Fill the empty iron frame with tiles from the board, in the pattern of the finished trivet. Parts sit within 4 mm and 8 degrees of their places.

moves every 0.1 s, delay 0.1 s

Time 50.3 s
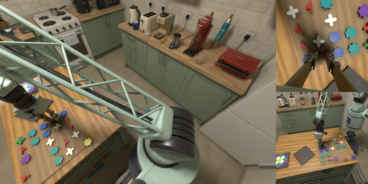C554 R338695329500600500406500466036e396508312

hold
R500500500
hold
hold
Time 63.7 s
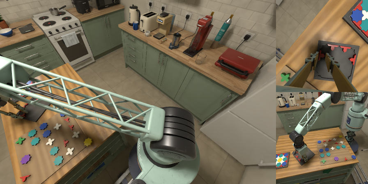C554 R273694339501600501524499597033e375556313

R500494500
R501489499500500500503
R505486492500498500500
R511487482500497500500
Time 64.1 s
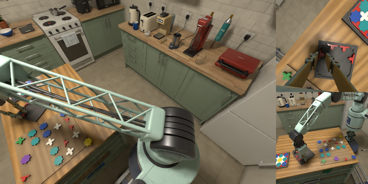C554 R273691339501600501523499597036e375554313

R518488469500496500500
R525490460500495500500
R529492454500494499500
R530494451499494499500
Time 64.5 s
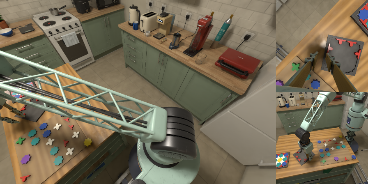C554 R282687325499600501517499599036e379540306

R530495451499494498500
R531497451499493498500
R530498451499493498500
R530498450499494498500
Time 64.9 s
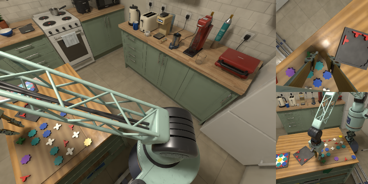C554 R294686304499600501507499600036e383525295

R530499450499494498500
R531500451499494498500
R531500451499494498500
R530500450499494499500
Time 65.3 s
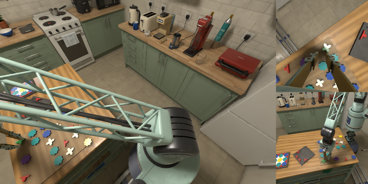C554 R307685284499600501499499600036e387515282

R530501450499494499500
R530503451499494498500
R530503451499494498500
R529504452499494498500
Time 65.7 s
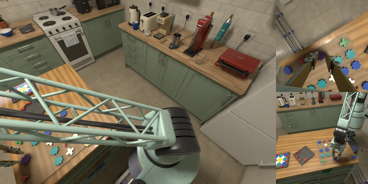C554 R321686260499600501489499599036e393507265

R527504457499494499500
R523505463498494499500
R519506470498495499500
R514507476499496499500
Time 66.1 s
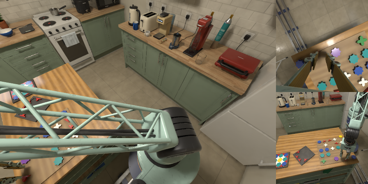C554 R330688246499600501481499598036e395504256

R509507484
R505506491
R502504497
R500502499499500499500
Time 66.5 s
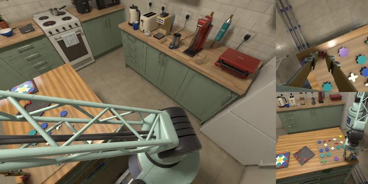C554 R334690240499600501478499598036e396505250

hold
hold
R500504501
R500508501
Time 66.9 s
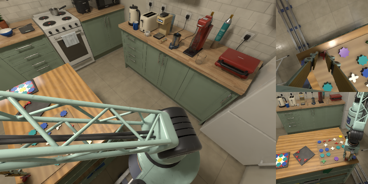C554 R334691240500600500478500598036e395506251

R500510500
R500508500
hold
R500502500
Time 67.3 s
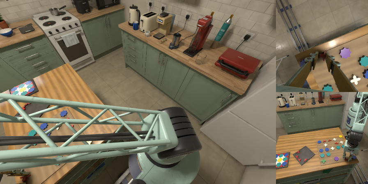C554 R334694240500600500478500598036e394508251

hold
R500500500500500500480
R500500500
hold
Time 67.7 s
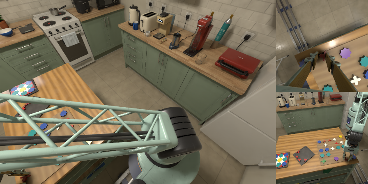C554 R334694240500600500478500598033e393508251

hold
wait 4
R500494500
R500487502
R497484511500501500500
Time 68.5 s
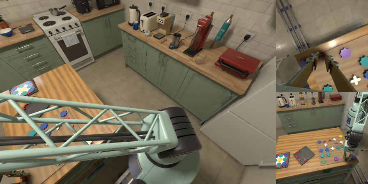C554 R334694240500600500478500598027e394508251

R493487522500502500500
R488491537499504499500
R486492548499505500500
R484494555500506500500
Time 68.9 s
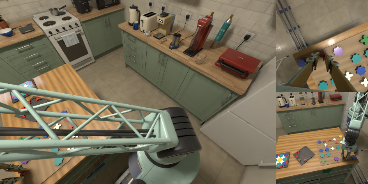C554 R331688248500600500481500598027e395504257

R484495556501506500500
R483497556501506500500
R483498556501505501500
R483498557502505501500
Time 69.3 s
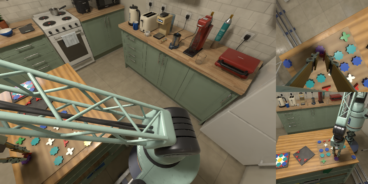C554 R325686271501600499490501599027e393505274

R483498557502506501500
R484499556502506500500
R483499557501506501500
R483500556501506501500
